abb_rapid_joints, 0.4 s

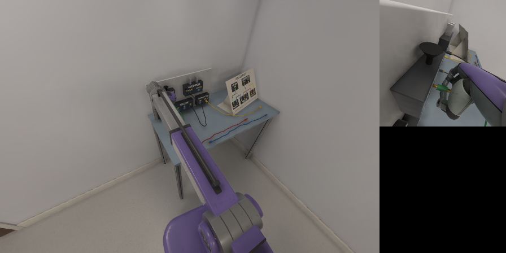R joints -6 96 247 -39 -81 101, 857 -25 186, 34 2 -94, 5 -100 0, 0, tips 15 36 104, 19 58 103, 7 32 70, -8 28 64, -17 30 56. Torso joints 634. Base. Camera 31 141 775, 65 -26 -72, -37 -93 0
MoveAbsJ [-6.5,96.0,247.3,-38.8,-81.0,101.4], vmax, fine, tool0;
g_MoveTo 0.0;
Set_thumb [14.7,36.2,104.0];
Set_index [19.5,58.4,103.1];
Set_middle [6.9,32.3,70.1];
Set_ring [-8.1,28.4,64.4];
Set_little [-16.7,30.5,56.2];
Set_torso [634.0];
Set_base [0.0,0.0,0.0];

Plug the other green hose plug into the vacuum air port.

MoveAbsJ [-6.5,95.9,253.8,-38.8,-80.9,101.4], vmax, fine, tool0;
Set_thumb [18.2,53.4,92.0];
Set_index [22.3,40.9,90.5];
Set_middle [6.9,32.4,70.4];
Set_ring [-7.8,29.0,63.5];
Set_little [-15.7,30.7,57.8];
Set_base [0.1,0.1,0.0];
